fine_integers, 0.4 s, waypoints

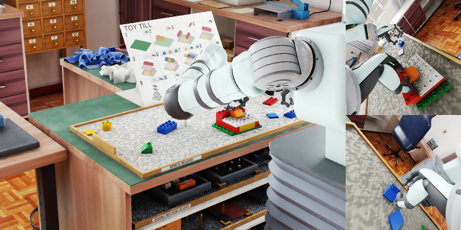R 404 -225 39, 0 1 -100, -99 -14 0, 13, tips 15 21 91, 15 57 92, 6 37 63. L 461 -27 63, -1 3 -100, 3 100 3, 13, tips 14 -21 91, 15 -55 92, 5 -37 54. Camera -785 1135 723, 75 -55 -37, -59 -81 1
40404,-22517,3877,-23706,20530,82,1286,1455,2146,9069,1451,5725,9177,559,3660,6279,46146,-2748,6264,-472,-31334,-413,1272,1429,-2082,9122,1453,-5501,9205,532,-3727,5422

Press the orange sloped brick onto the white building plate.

40399,-22517,3887,-23711,20535,65,1309,1449,2127,9069,1452,5731,9173,560,3660,6290,46081,-2941,6904,-468,-31318,-145,1650,1414,-1884,9024,1431,-5940,9114,532,-3624,6056
